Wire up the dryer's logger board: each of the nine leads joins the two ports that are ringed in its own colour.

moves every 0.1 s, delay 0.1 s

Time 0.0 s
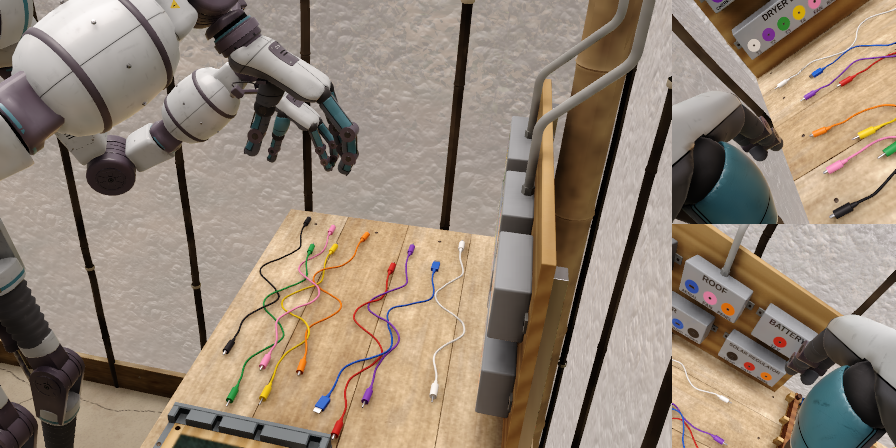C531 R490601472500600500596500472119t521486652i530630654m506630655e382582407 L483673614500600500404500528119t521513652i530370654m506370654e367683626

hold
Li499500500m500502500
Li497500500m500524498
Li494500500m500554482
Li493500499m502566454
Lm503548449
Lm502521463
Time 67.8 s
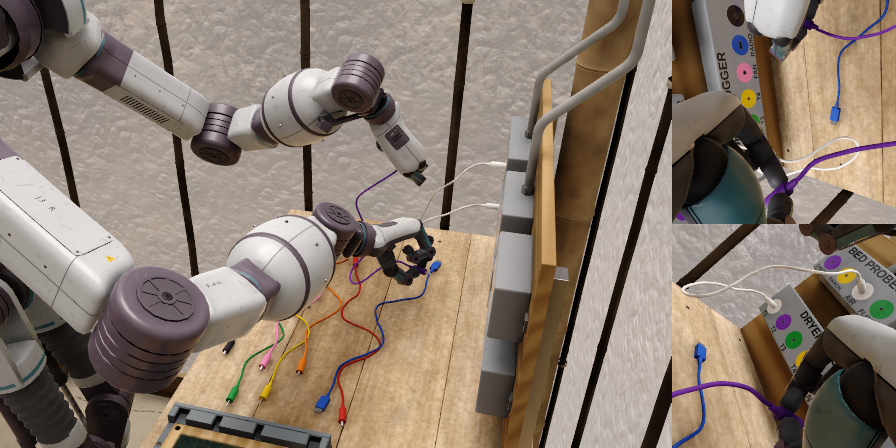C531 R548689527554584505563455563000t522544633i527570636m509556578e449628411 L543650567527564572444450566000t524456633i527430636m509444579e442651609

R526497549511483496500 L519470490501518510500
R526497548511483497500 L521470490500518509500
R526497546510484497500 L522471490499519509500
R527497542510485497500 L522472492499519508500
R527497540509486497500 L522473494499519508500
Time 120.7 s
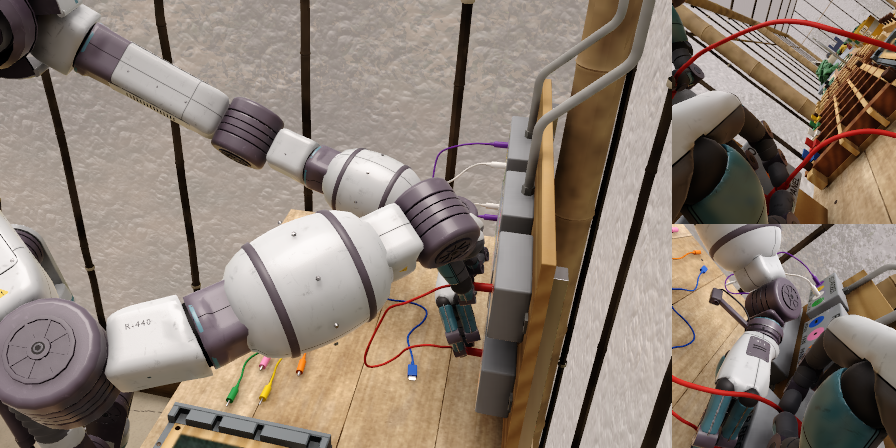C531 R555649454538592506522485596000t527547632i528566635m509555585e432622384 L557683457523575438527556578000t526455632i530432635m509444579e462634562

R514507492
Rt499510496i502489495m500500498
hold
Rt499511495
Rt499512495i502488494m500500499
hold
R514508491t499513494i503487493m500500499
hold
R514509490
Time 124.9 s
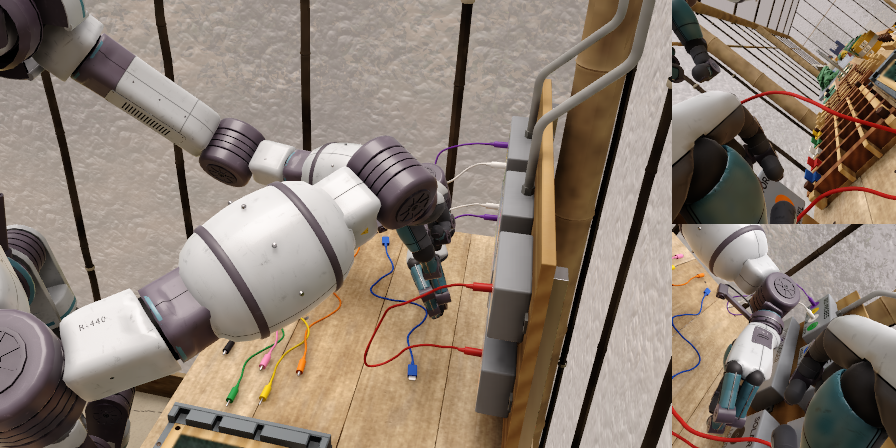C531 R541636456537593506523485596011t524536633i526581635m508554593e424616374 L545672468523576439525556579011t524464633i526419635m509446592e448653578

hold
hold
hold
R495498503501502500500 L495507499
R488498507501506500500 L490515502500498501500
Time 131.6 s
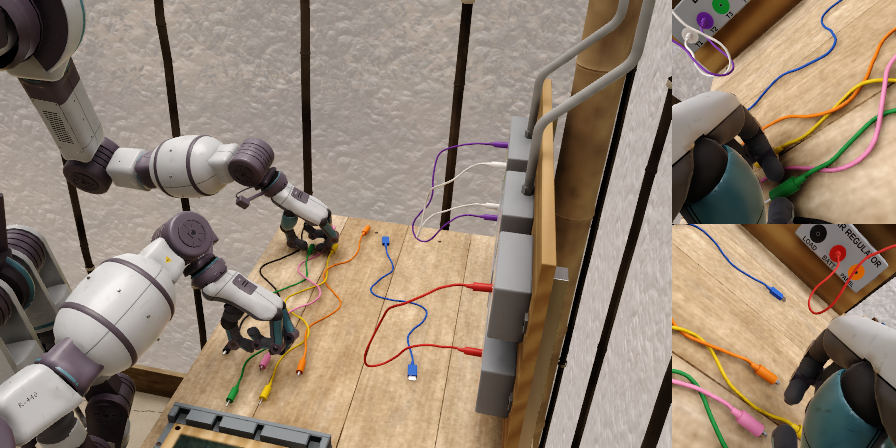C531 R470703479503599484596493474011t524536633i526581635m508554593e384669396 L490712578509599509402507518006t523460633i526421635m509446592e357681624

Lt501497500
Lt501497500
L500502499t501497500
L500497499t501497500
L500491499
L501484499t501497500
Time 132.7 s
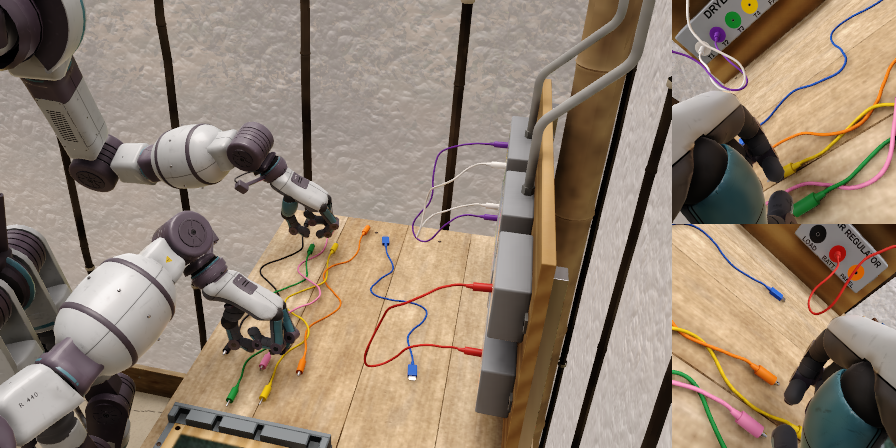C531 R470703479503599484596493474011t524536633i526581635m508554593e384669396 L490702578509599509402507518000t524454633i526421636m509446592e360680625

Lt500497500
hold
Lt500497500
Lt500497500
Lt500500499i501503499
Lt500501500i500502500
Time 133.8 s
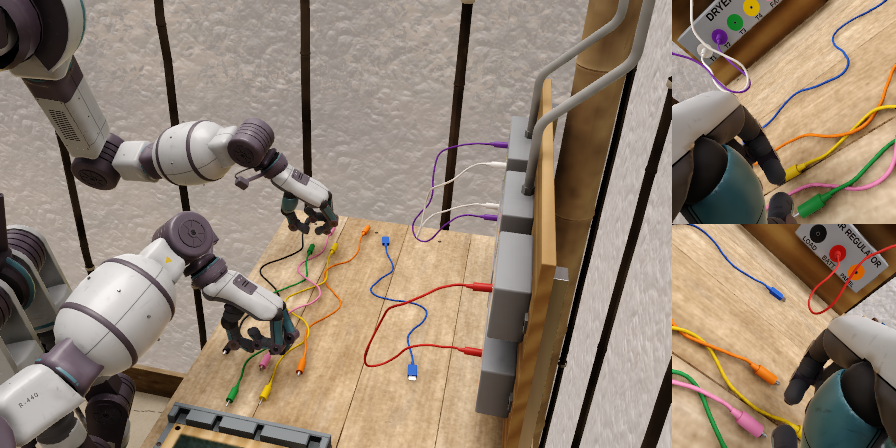C531 R470703479503599484596493474011t524536633i526581635m508554593e384669396 L491700580509599509402507519006t524461633i526422635m509446592e361679628

L503500516
L502507508500501500500
L500509501
hold
hold
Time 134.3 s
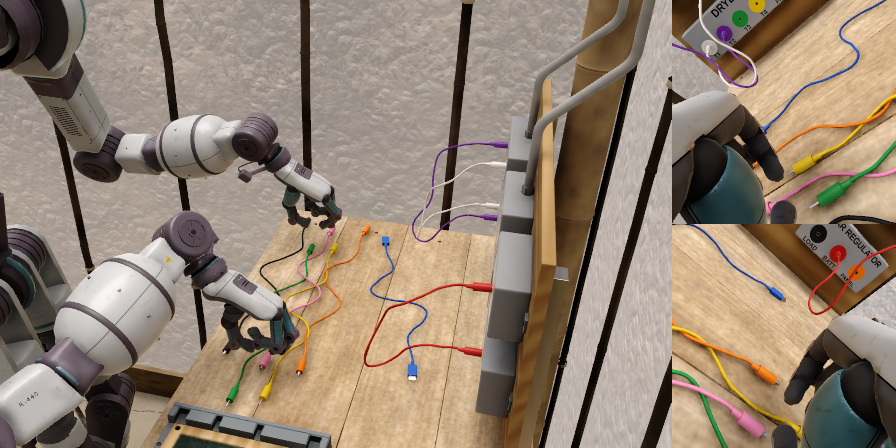C531 R470703479503599484596493474011t524536633i526581635m508554593e384669396 L492701584509599509403507521010t524464633i526420635m509446592e360677631

hold
L500501499
L499506495500499501500
L498512490
L497517486500498500500
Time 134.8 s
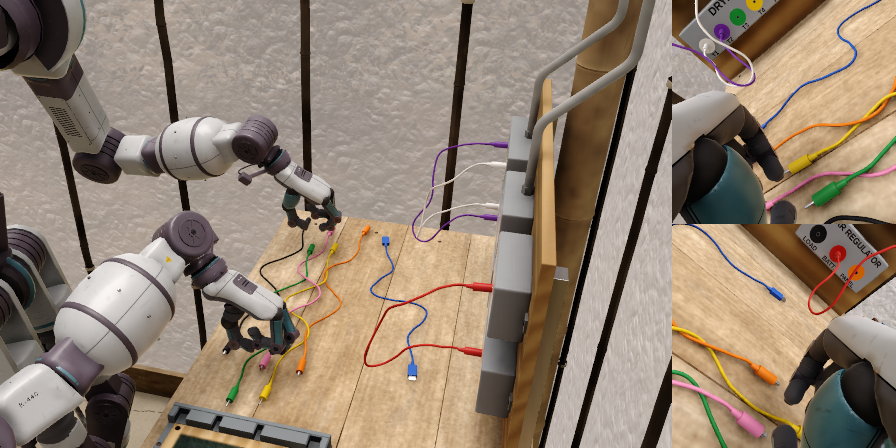C531 R470703479503599484596493474011t524536633i526581635m508554593e384669396 L491704582508599509402506520010t524464633i526420635m509446592e360678629

L496519486
L496520489500499500500
L498519493500499500500
L499514495
L499509495
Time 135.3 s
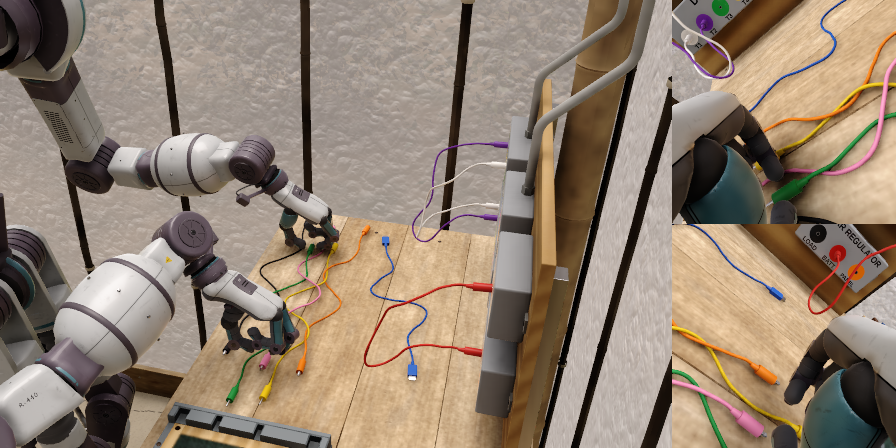C531 R470703479503599484596493474011t524536633i526581635m508554593e384669396 L490712578508599509402506518010t524464633i526420635m509446592e357681623

L499506496
hold
hold
Lt503501502
hold
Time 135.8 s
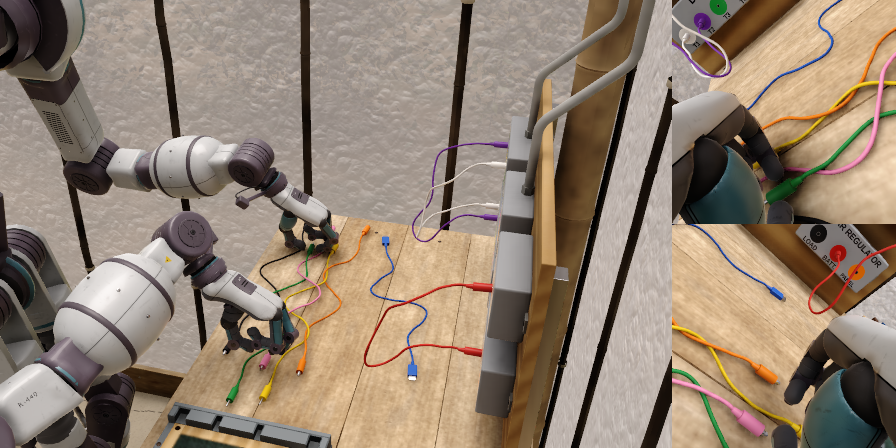C531 R470703479503599484596493474011t524536633i526581635m508554593e384669396 L490712577508599509402506518010t522463632i526419635m509446592e357681623

L500504497t502501501i500503500
Li500505500
L500503498
Li501505500
Lt503497500i501503499
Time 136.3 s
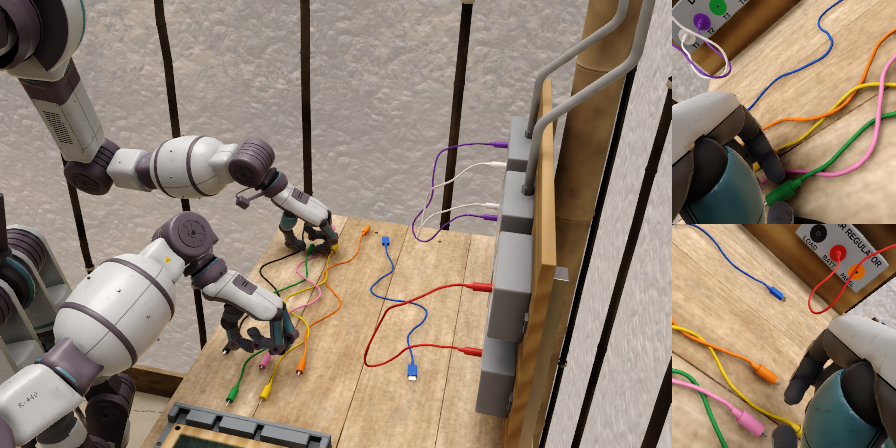C531 R470703479503599484596493474011t524536633i526581635m508554593e384669396 L490712577508599509402506518009t522464632i526423636m509446592e357681623

Lt502499501i500501500
Lt502496501
Lt502498500i500503499
Lt503493498i501508497m500500497
Lt502501501i500503500m499499501
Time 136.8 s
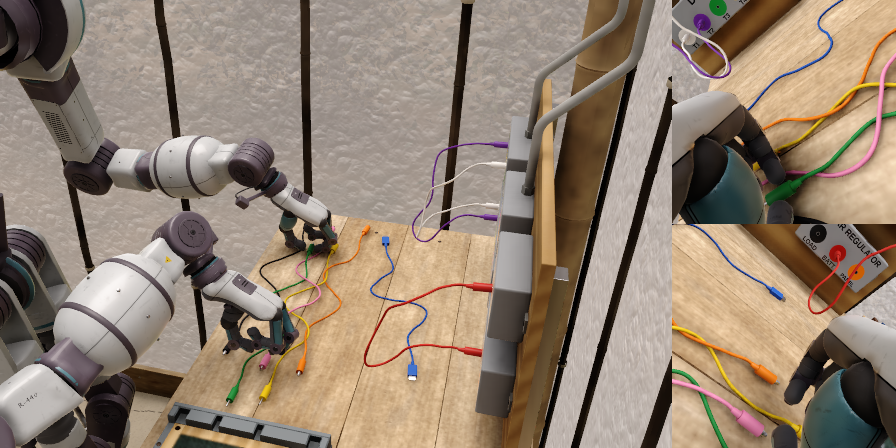C531 R470703479503599484596493474011t524536633i526581635m508554593e384669396 L490712577508599509402506518005t522462632i527426634m509446592e357682623

Li500504501
L500502499i500503502
L500500499i500504501
L499495499t502496500i501502499m500500499
L499488499t502490497i501507496m500500496
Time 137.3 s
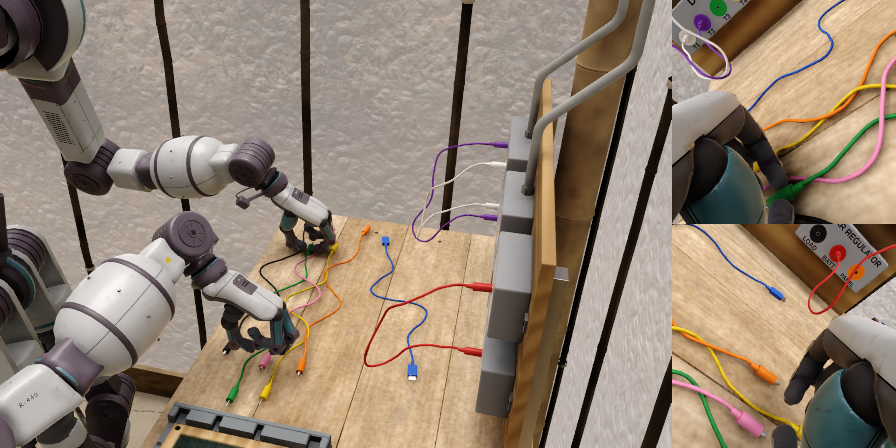C531 R470703479503599484596493474011t524536633i526581635m508554593e384669396 L490712576508599509402506518003t523462633i527432635m508445593e357682623

L500481500t502485495i502510494
L501479500i502510495m501500496
L500480500t501492497i501507497m501500496
L500486500t499502503i499498504m500500504
L500493501t499499502i499497503
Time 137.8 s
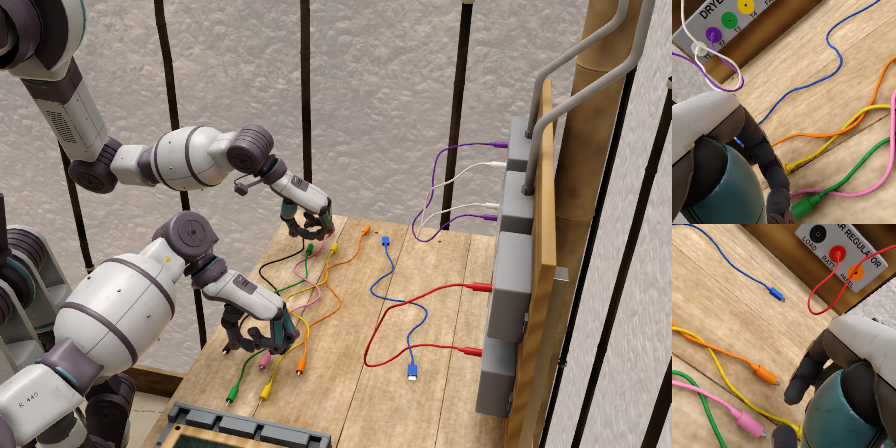C531 R470703479503599484596493474011t524536633i526581635m508554593e384669396 L490702576508599509402507518000t524453631i528437633m509446588e360681624

Lt500498502
L500500500t500496500
Lt501498499i501503499
L500500501t501496498i501505498m500500499
L501496505t501500499i500501499
L502492511t500508501i498491500m500501500
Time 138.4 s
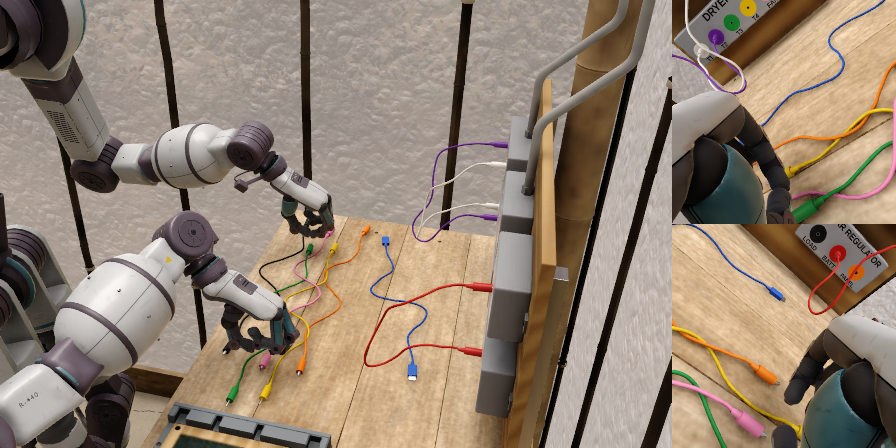C531 R470703479503599484596493474011t524536633i526581635m508554593e384669396 L490702577508599509402507518000t524451633i528435635m508445592e361681625

L503491518t500513502i498484500m500500501
L503495520t500511500
L502503514
L501509506
L500509500
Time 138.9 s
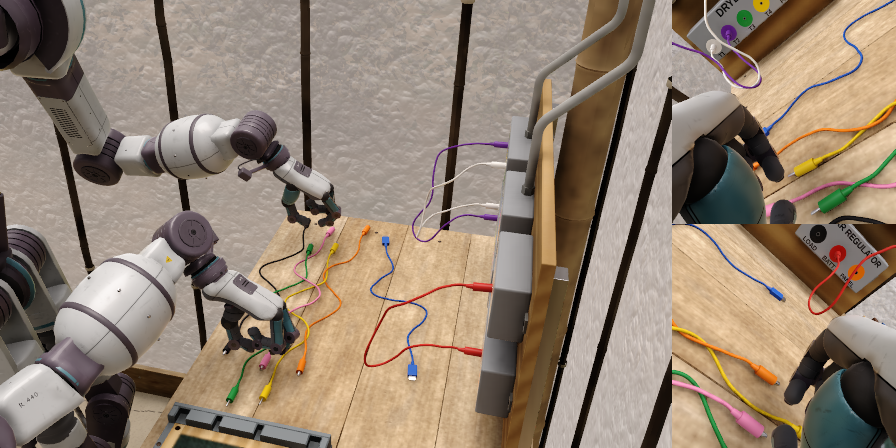C531 R470703479503599484596493474011t524536633i526581635m508554593e384669396 L491700584508599509402506518010t524464633i526420635m508446593e360678629

hold
L500500500
hold
hold
L498506495
L497512490500499499500
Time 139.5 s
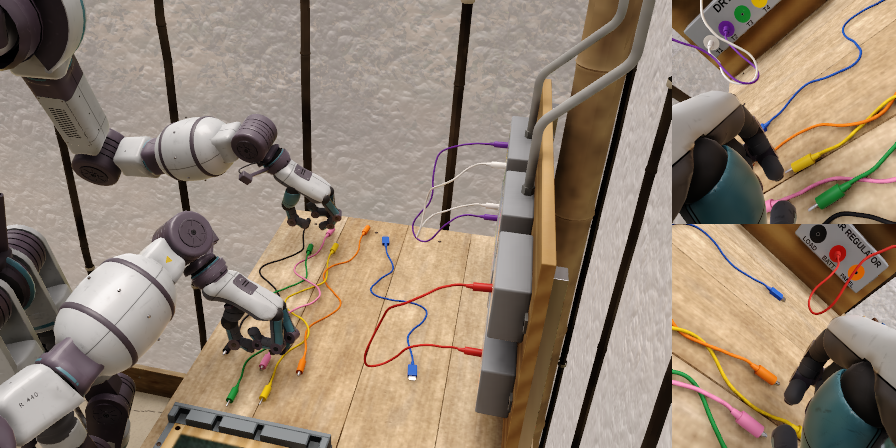C531 R470703479503599484596493474011t524536633i526581635m508554593e384669396 L491701584508599509402507518011t524464633i526419635m508446593e360679629

L495518487500498499500
R500500500 L496519487
L497520490500499500500
L498520494
L499514495
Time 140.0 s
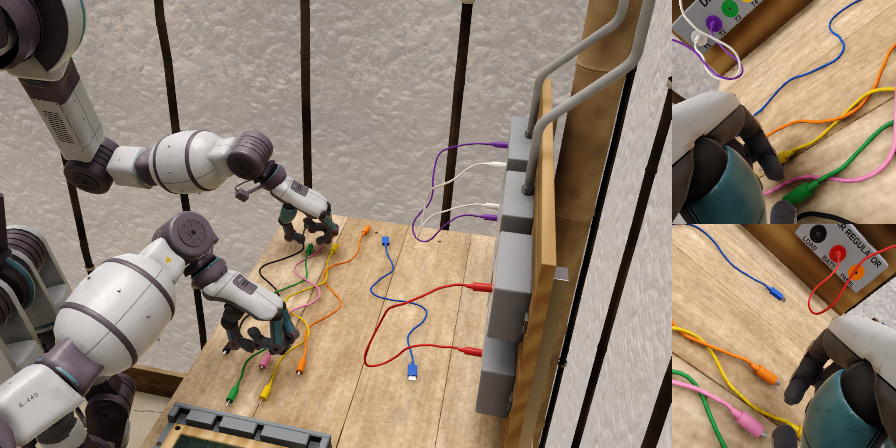C531 R470703479503599484596493474011t524536633i526581635m508554593e384669396 L490710578509599509402507516011t524464633i526419635m508446593e356682623

L499509494
L499506495
hold
Lt503501502
hold
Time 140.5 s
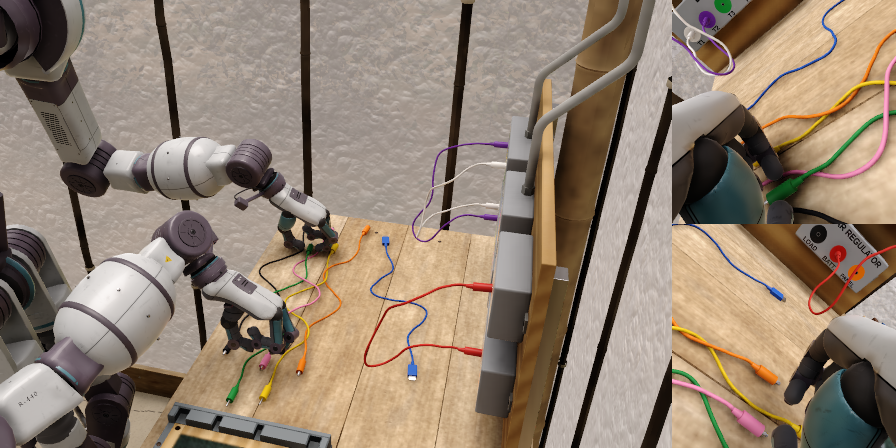C531 R470703479503599484596493474011t524536633i526581635m508554593e384669396 L489712577509599509402508516010t522463632i526419635m508446593e356682622

Lt504502502i500501501
Lt502498502i500503501
L500504498t502497502i500504501
Lt502496501i500505500
L500504498t503498500i501503499
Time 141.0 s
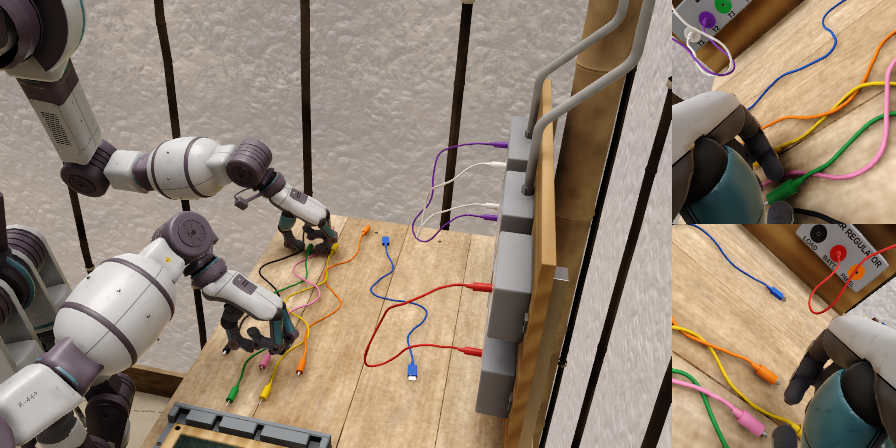C531 R470703479503599484596493474011t524536633i526581635m508554593e384669396 L489712577509599509402507516009t522463633i526420636m508446593e356682622

Lt502501500i500502499
Lt503497499i501506498m500500498
Lt503492497i502510496m500501496
Lt503489496i502511495
Lt501501502i499496502m500500502
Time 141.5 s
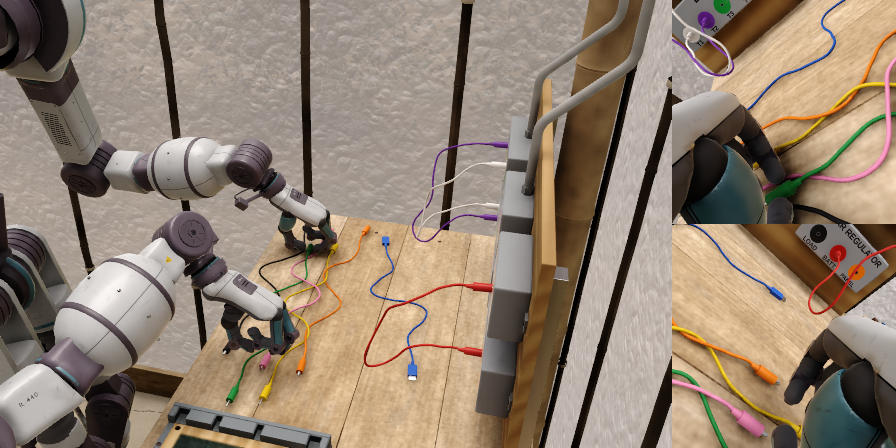C531 R470703479503599484596493474011t524536633i526581635m508554593e384669396 L489713577509599509402507516000t524457631i527428632m509446590e356682622

Lt500502502i499499502
Lt501497500i500503500m500499500
L500502500t501496499i501505499m500500496
L500499500t501495499i501506499
L500494500t501495499i501506499m500500496
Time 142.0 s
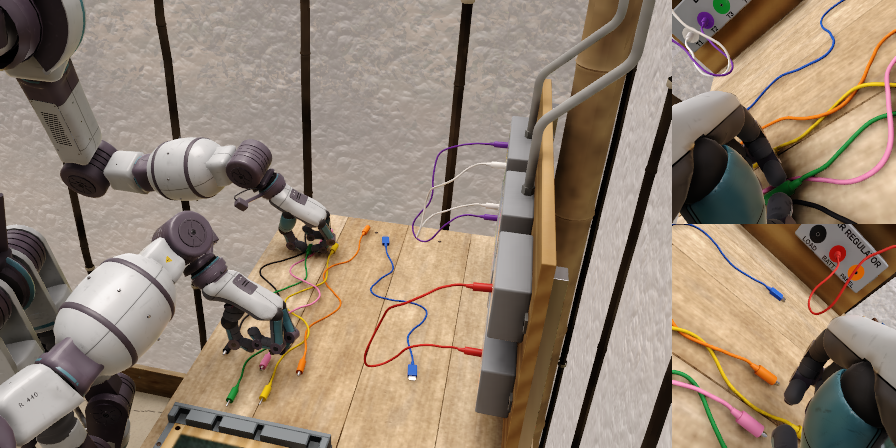C531 R470703479503599484596493474011t524536633i526581635m508554593e384669396 L489712577509599509402507516000t524457631i527428633m509446589e356682622

L500487500t501494498i501507498m500500496
L500480501t501492497i501508497m500500496
L500479500t501491497i501509496m500500496
L500480500t502490496
L500486500t502489496i502510495m500499497
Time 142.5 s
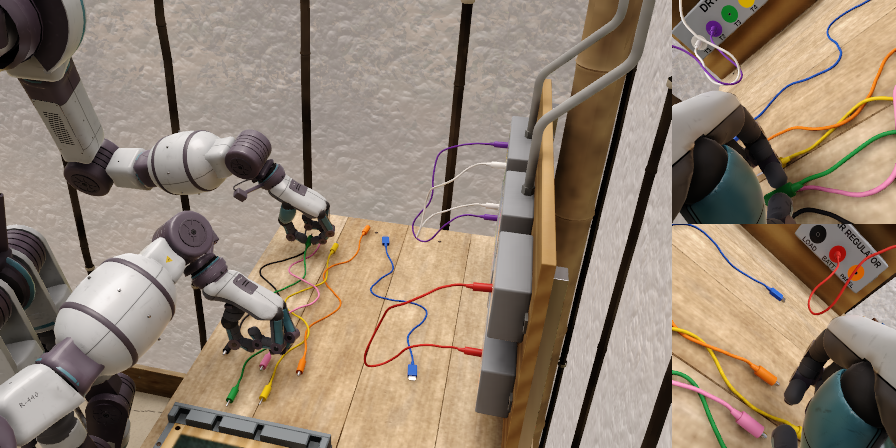C531 R470703479503599484596493474011t524536633i526581635m508554593e384669396 L489705577509599509402507516000t524456633i527429635m509446583e358682623

Lt502489495i502511494
L500499500
Lt502488494i502513493m500499498
hold
L501500499
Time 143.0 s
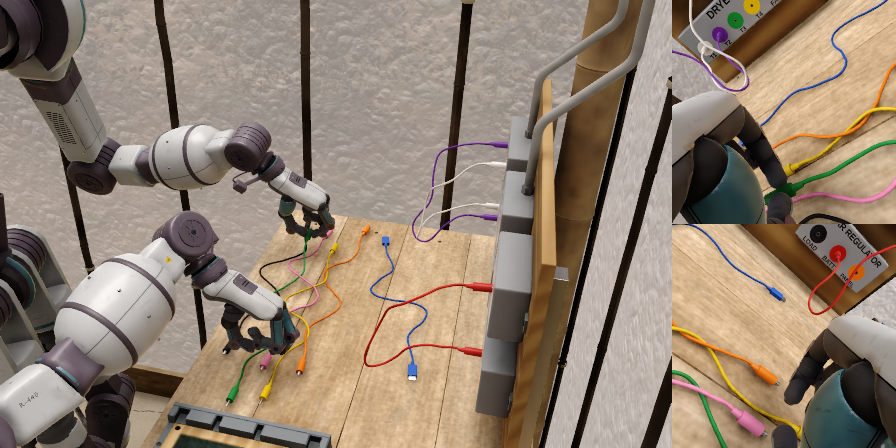C531 R470703479503599484596493474011t524536633i526581635m508554593e384669396 L489702577509599509402507516000t523456633i527429636m509444580e359681623

L506499495500500502500
L514498488499502505500
L527502477498505510500
L537506469498509512500e562501482
L538507470498514509500
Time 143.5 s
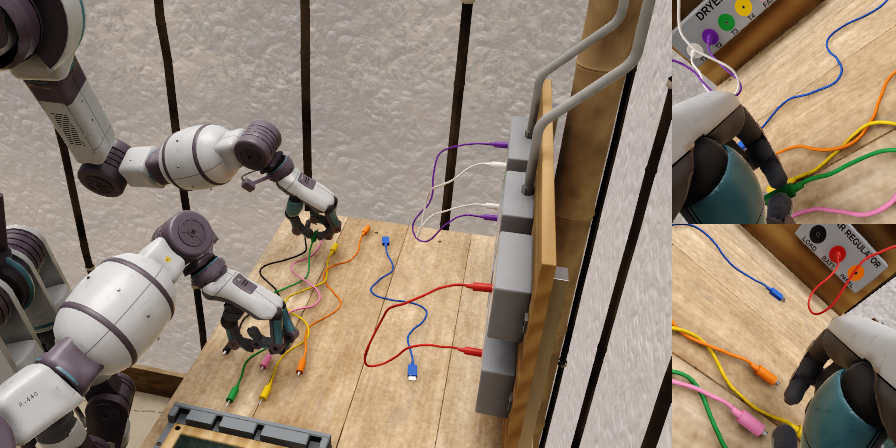C531 R470703479503599484596493474011t524536633i526581635m508554593e384669396 L496702570500600507402499521000t523456633i527429636m509444579e376682619

L533505476498518504500
L525502486499519498500
L520500491498519495500
L516500493498520493500
L516501494498520493500
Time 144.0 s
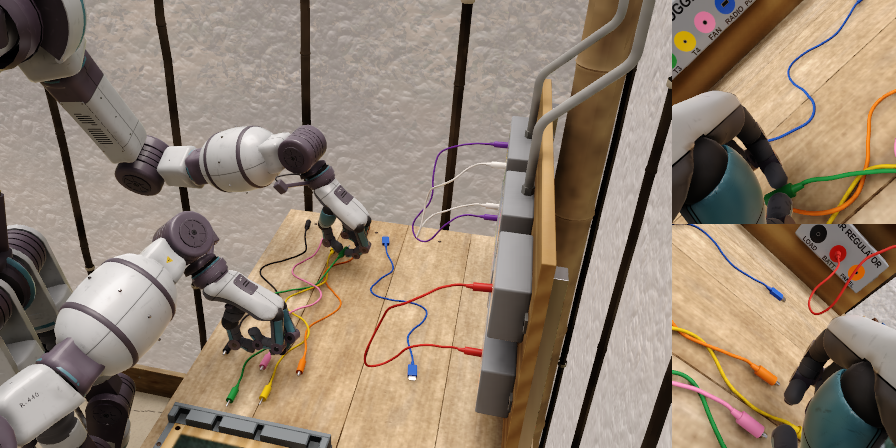C531 R470703479503599484596493474011t524536633i526581635m508554593e384669396 L510704560500600506413497549000t523456633i527429636m509444579e391678620

L515506495498519493500
L515510496498517493500
L510517498498513495500
L505519499499507497500
L501516500
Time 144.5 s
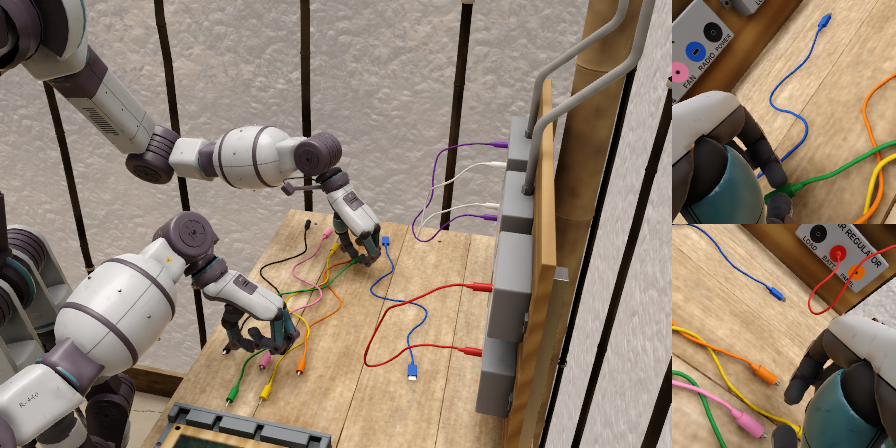C531 R470703479503599484596493474011t524536633i526581635m508554593e384669396 L518709558512599503431506572000t523456633i527429636m509444579e394675624

L500510499
L500505500
hold
hold
L499501500
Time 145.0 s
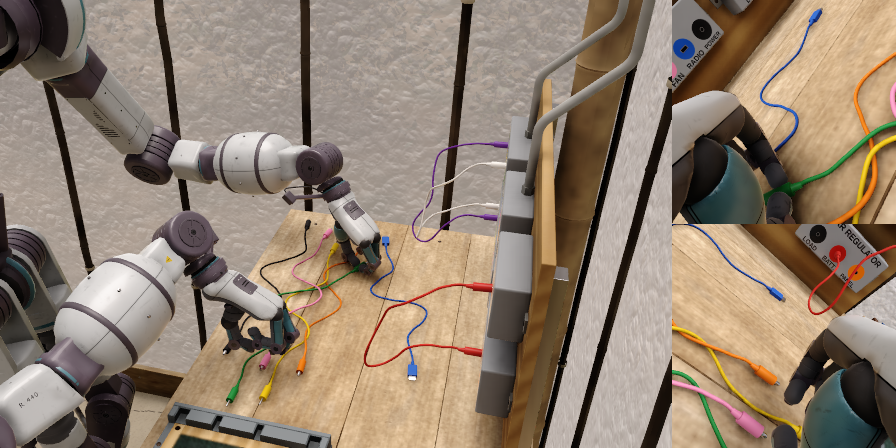C531 R470703479503599484596493474011t524536633i526581635m508554593e384669396 L518712558512599502431507572000t523456632i527430636m509444579e394675624

hold
Lt502490496i502511494
Lt501495498i501505497
Lt500501500i500501500
Li500499500
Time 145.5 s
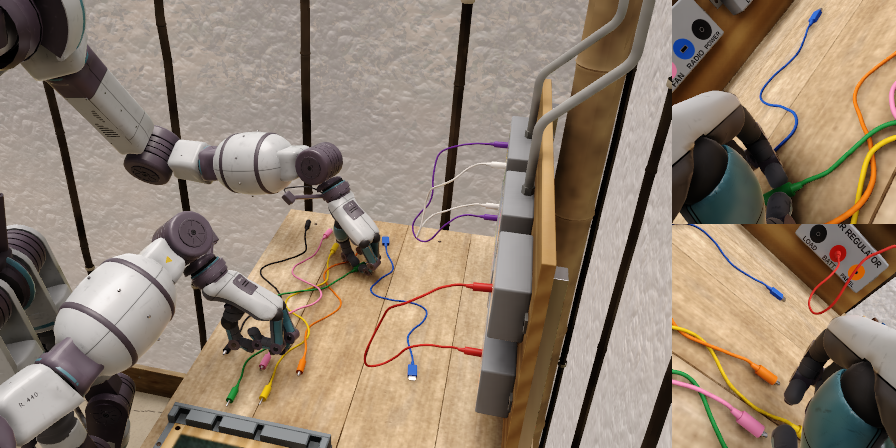C531 R470703479503599484596493474011t524536633i526581635m508554593e384669396 L518712558512599502431507572000t523456632i527429636m509444579e394675624

Lt500501500
Li500498500
Lt500502500i499498500
Lt501507501i499493500m500501502
Lt501511502i499491499m500501507
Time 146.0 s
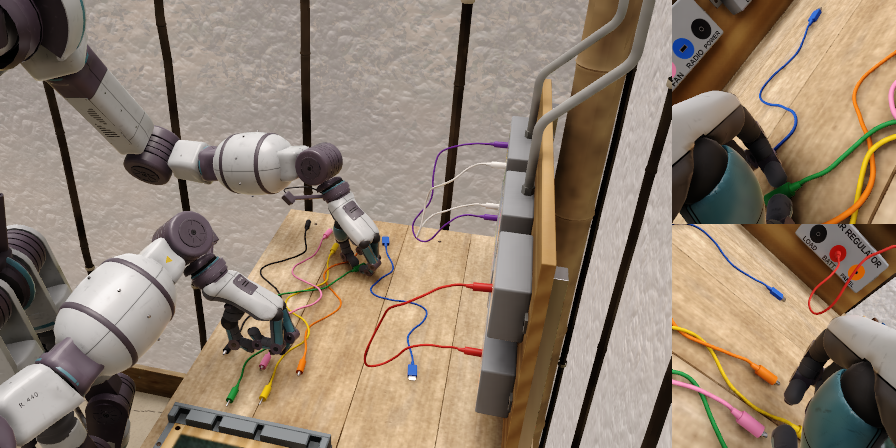C531 R470703479503599484596493474011t524536633i526581635m508554593e384669396 L518712558512599502431507572004t523459632i527426636m509444579e394675624

Lt501507501i499493500m500502509
Lt501501500i500497500m500501509
Lm500500507
Lt500498500
hold
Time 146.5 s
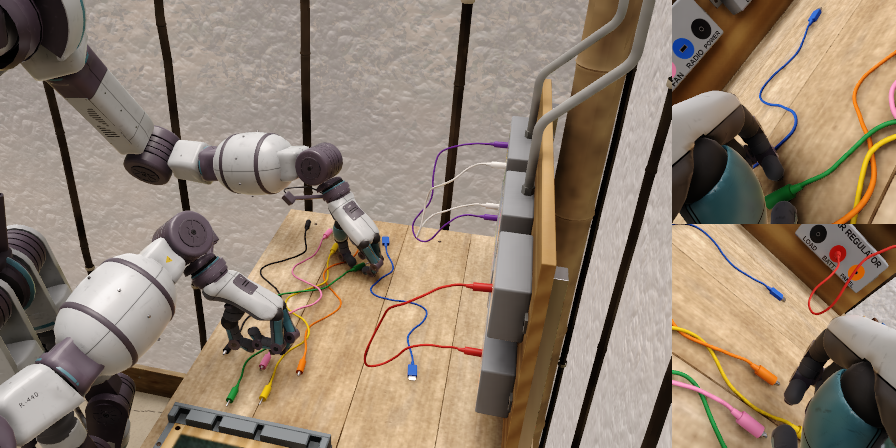C531 R470703479503599484596493474011t524536633i526581635m508554593e384669396 L518712558512599502431507572011t524464633i526419635m509446592e394675624

Lm500500501
hold
hold
L500497500
L501493501
L505485504
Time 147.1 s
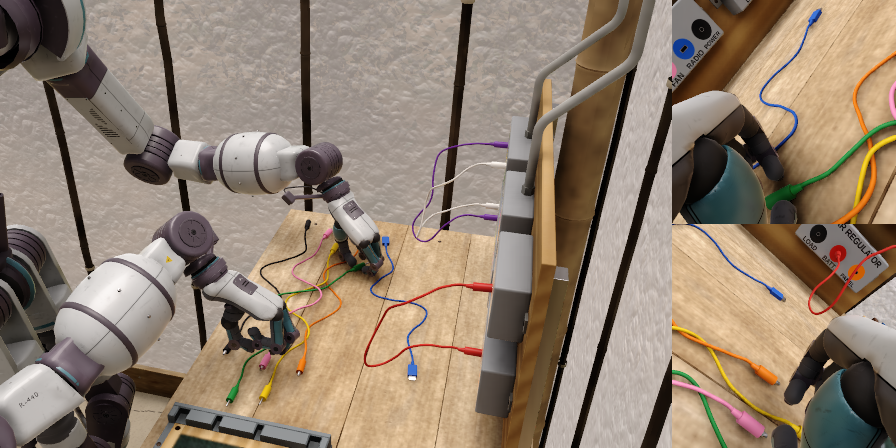C531 R470703479503599484596493474011t524536633i526581635m508554593e384669396 L518711558512599502431507572011t524464633i526419635m509446593e394675624

L510477509
L512475511e513493505
L510480510e510494503
L506490506e506497501
hold
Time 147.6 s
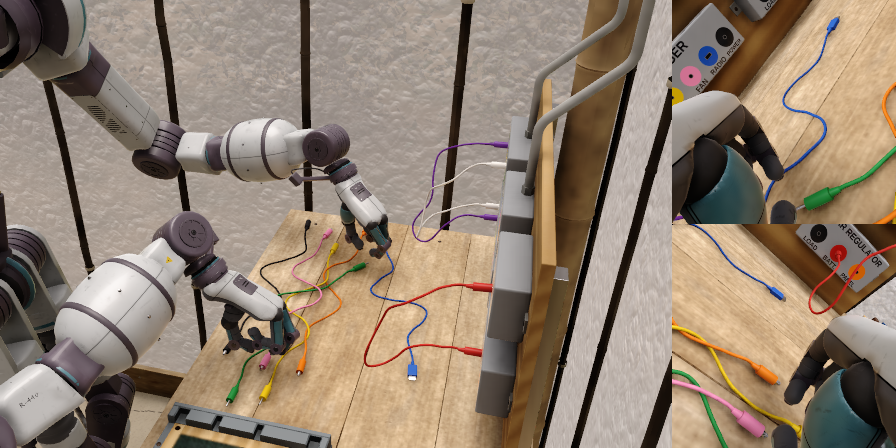C531 R470703479503599484596493474011t524536633i526581635m508554593e384669396 L522701562513599502431507572011t524464633i526419635m509446593e399672626

hold
hold
L500499500
hold
hold
R500493500500502500500 L499507498
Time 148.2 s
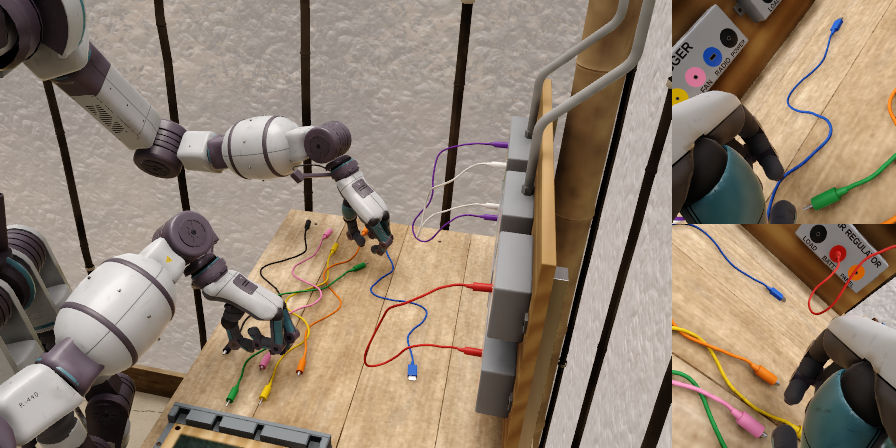C531 R470703479503599484596493474011t524536633i526581635m508554593e384669396 L522701562512599502431507572011t524464633i526419635m509446593e399672626

R499485499500506500500 L498515496
R499490500500506500500 L491517504500495500500
R500506500 L483511519500487499500
R500513500 L476498534500481499500
R499508500500500500500 L473486542500480499500
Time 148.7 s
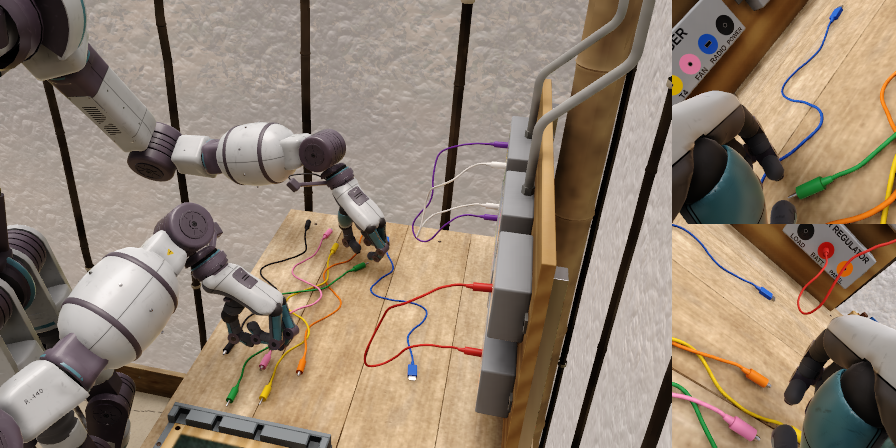C531 R470702478502599484594493468011t524536633i526581635m508554593e384671399 L518707566512599504424507564011t524464633i526419635m509446593e389675627

L474478547501480499500e462502513
L473479548502480500500e463502510
L474486546502481500500
L476493542503483499500
L482504529502488500500
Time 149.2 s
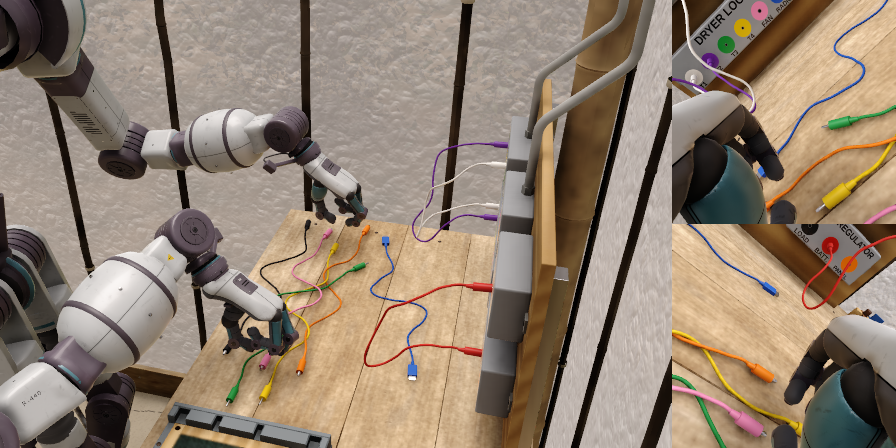C531 R470703478502599485594493468011t524536633i526581635m508554593e384671399 L505698589512599509407508535011t524464633i526419635m509446593e370675633

L491510514
L499510504
L501506500
L501501499501500500500
hold
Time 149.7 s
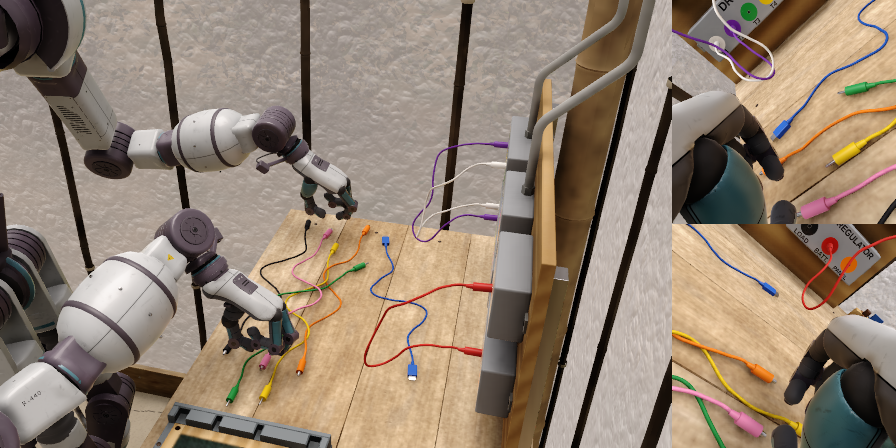C531 R470703478502599484594493468011t524536633i526581635m508554593e384671399 L502701595511599511404507528011t524464633i526419635m509446593e366676633

L499500500
hold
hold
hold
hold
R503500508 L500500501
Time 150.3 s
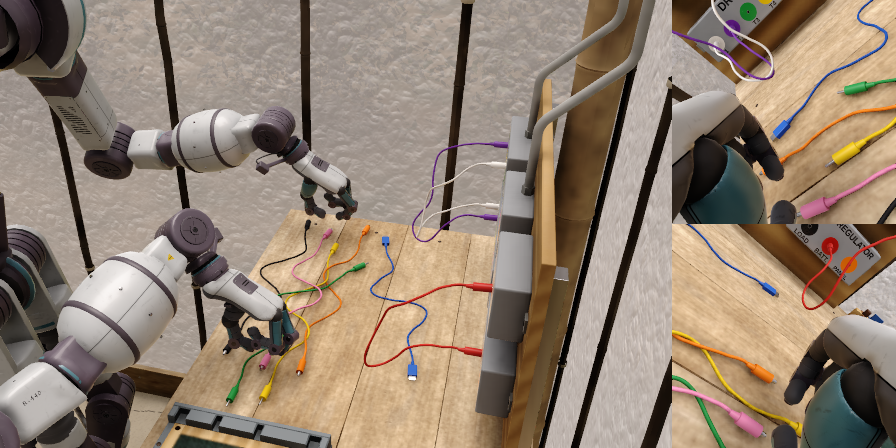C531 R470703478502599484594493468011t524536633i526581635m508554593e384671399 L501701595511599511404507528011t524464633i526419635m509446593e366676633

R508499517501499500500e512505513
R515498531502498499500e520509525
R521496540502498499500e526511534
R523497548502498499500e528513542
R524496549502498499500e529511543
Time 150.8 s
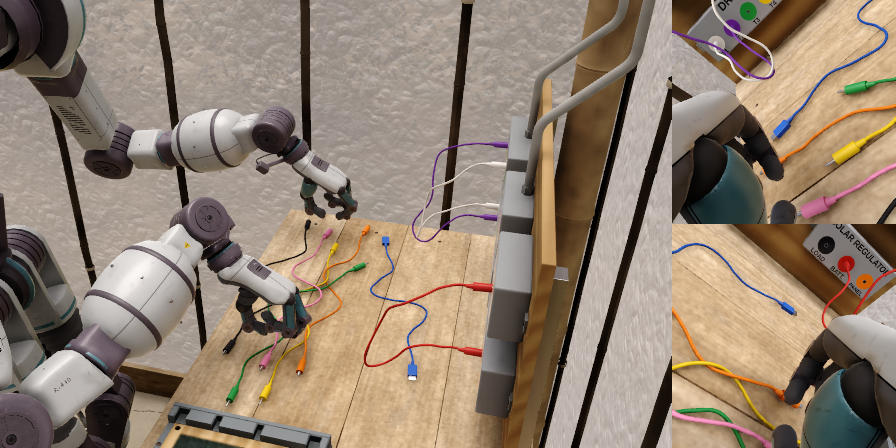C531 R478702494503599487595493470011t524536633i526581635m508554593e394675412 L501701595511599511404507528011t524464633i526419635m509446593e366676633

R524497549502497499500e527509542
R523497548503497499500e525506541
R522497545503498499500e523504538
R519500540502498499500
R513505528
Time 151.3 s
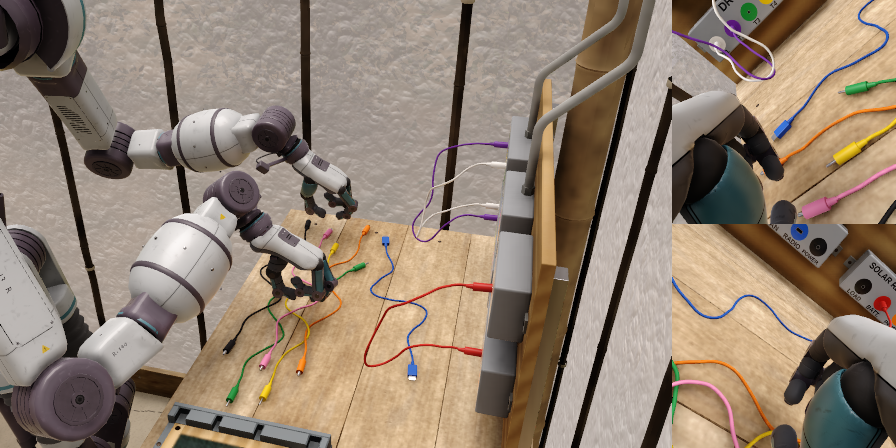C531 R489701517504599490596493473011t524536633i526581635m508554593e406678432 L501701595511599511404507528011t524464633i526419635m509446593e366676633

R508506515501499499500
hold
R500502500
R499500499501500500500
hold
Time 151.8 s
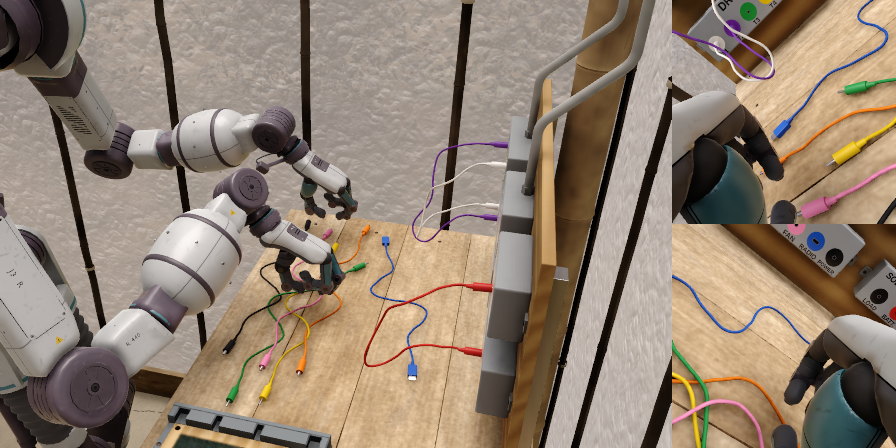C531 R491703521505599491596493474011t524536633i526581635m508554593e407679435 L501701595511599511404507528011t524464633i526419635m509446593e366676633

hold
R502506503500504500500 L498506496
R504513506500508500500 L495512493
R505520509500511500500 L493519490500499501500
R506521509500511500500 L494520491
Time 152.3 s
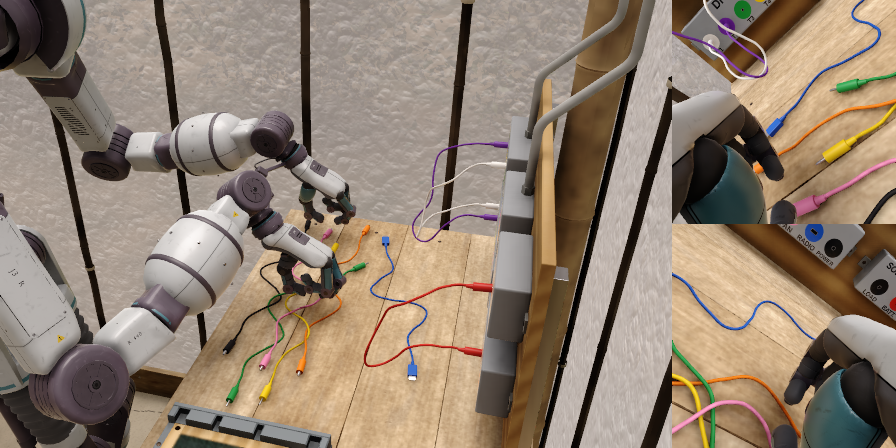C531 R492707523504600491594493465011t524536633i526581635m508554593e406681441 L500705593510599511404507527011t524464633i526419635m509446593e364677631

R505520507500508500500e499503516 L495521493
R503517503500504500500e499501507 L497519496500501500500
R501512501e499501501 L499512500500506499500
R499509500 L501507502500512500500
L501503503500513500500
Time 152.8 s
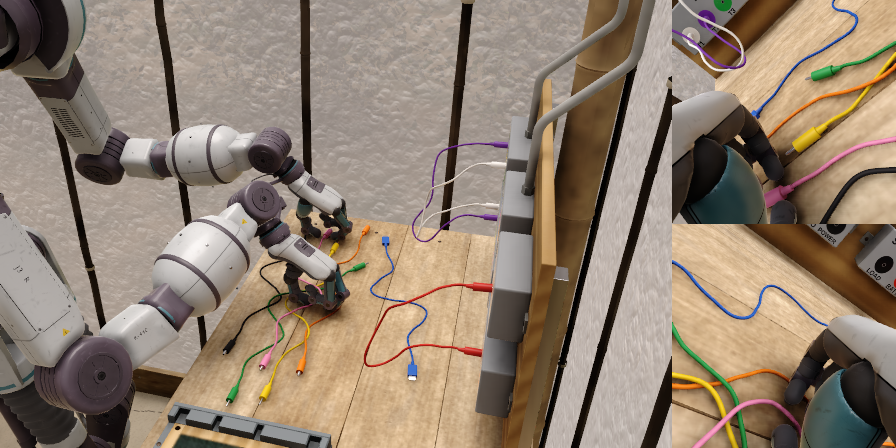C531 R493714525503600491591494458010t524537632i526581635m508554593e406682445 L498713591511599511406507534010t524463633i526419635m509446593e362677632

Rt500498501i500499500 L502503504500510500500t500501500
Rt500501500i500496499m500500498
Rt501505499i501493498m500499496
Rt501507498i501492497 Lt499502501i499500500
Rt501505500i501497499m500500496
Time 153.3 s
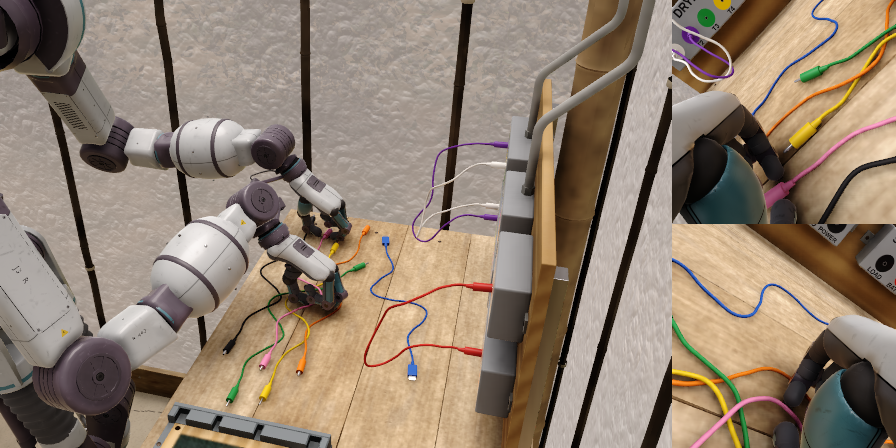C531 R493715525503600492591494458003t525541631i527574633m508553590e405682445 L499713592512599510410507542010t525463632i526419635m509446593e363674637

Rt500500501i500501501m501500496 L501502501500501500500
Rt499492504i498507503m500500503 Li500500501
Rt499491504m500501506 Lt499502502
Rt499495503i499503502
R500504500t500501502i500497501 L500503500t499497501i500503501
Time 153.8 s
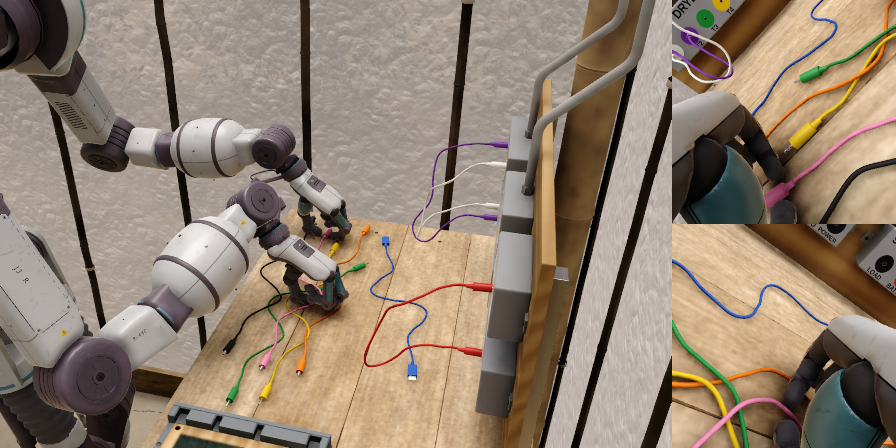C531 R493715525503600492591494458007t524539632i526578635m509554592e406682445 L499713592512599510410507543010t525464633i526420635m509446593e364673637

Lt499496500i500505500
R500505500499500500500t500504501i500496501 Lt500496500
Ri500496501 Lt500497500i500505500
Ri500496501 Li500505500
Rt500503501i500495501 Lt500498500
